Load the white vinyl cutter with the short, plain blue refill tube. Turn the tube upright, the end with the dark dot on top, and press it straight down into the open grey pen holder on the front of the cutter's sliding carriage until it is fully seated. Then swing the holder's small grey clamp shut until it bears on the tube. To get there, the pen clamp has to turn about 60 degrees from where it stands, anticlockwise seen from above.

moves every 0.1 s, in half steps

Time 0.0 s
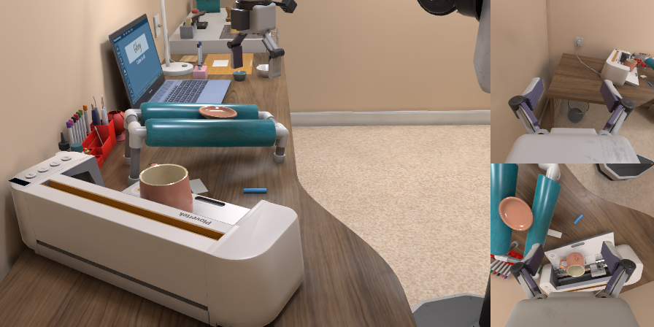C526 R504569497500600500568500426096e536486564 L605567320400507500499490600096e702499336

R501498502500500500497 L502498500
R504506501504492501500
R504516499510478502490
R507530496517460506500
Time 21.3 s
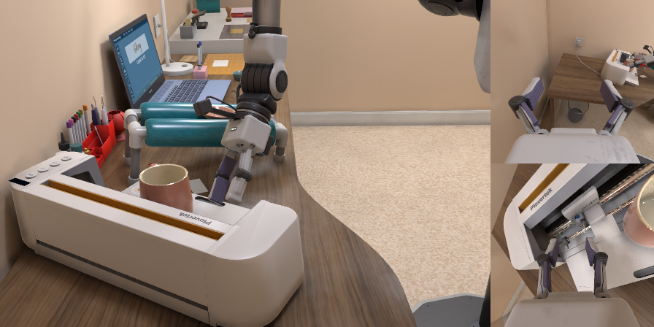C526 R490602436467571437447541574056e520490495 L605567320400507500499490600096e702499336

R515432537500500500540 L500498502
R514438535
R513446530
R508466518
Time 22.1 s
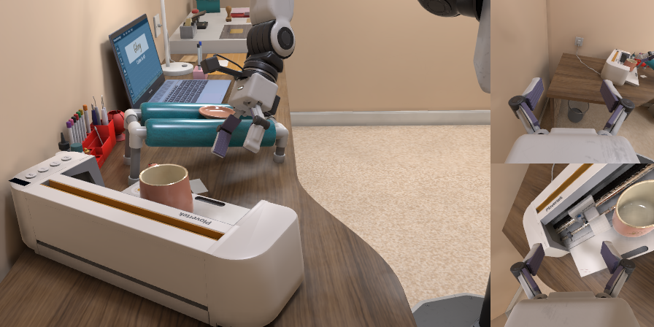C526 R493588443467571438447541574095e523480513 L605567320400507500499490600096e702499336

hold
hold
hold
hold
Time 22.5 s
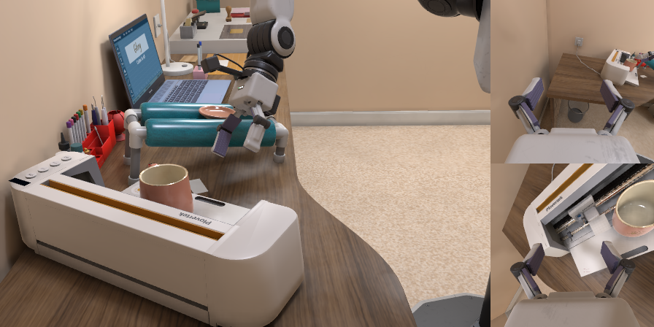C526 R493588443467571438447541574095e523480513 L605567320400507500499490600096e702499336

hold
hold
hold
hold
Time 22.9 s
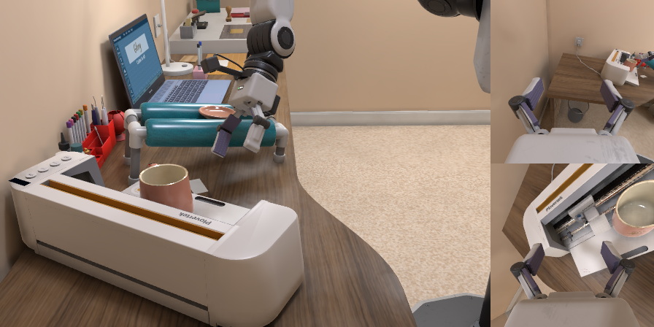C526 R493588443467571438447541574095e523480513 L605567320400507500499490600096e702499336

hold
hold
hold
hold
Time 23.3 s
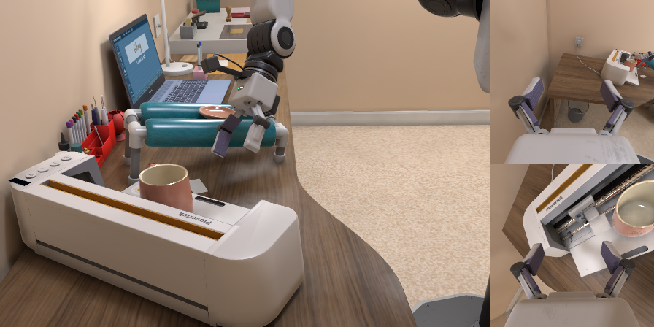C526 R493588443467571438447541574095e523480513 L605567320400507500499490600096e702499336

done
